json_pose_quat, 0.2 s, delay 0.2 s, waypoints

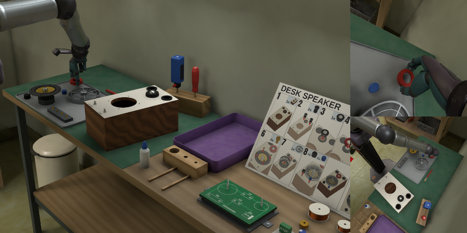R 626 300 40, 1 0 -100, 36 93 0, 51, tips 15 11 124, 24 77 125, 6 77 125, -9 40 60, -21 40 55. Base. Camera -424 -1495 821, 62 66 -43, 73 -68 1
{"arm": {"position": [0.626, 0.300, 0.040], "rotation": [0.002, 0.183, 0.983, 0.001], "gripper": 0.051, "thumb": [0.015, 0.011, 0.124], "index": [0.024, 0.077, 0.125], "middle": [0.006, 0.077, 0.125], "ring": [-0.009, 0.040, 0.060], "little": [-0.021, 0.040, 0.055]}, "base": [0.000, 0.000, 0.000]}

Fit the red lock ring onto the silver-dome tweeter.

{"arm": {"position": [0.629, 0.229, 0.110], "rotation": [0.002, 0.189, 0.982, 0.000], "gripper": 0.037, "thumb": [0.016, 0.027, 0.122], "index": [0.023, 0.069, 0.124], "middle": [0.006, 0.068, 0.123], "ring": [-0.009, 0.041, 0.057], "little": [-0.021, 0.040, 0.053]}, "base": [0.000, 0.000, 0.001]}
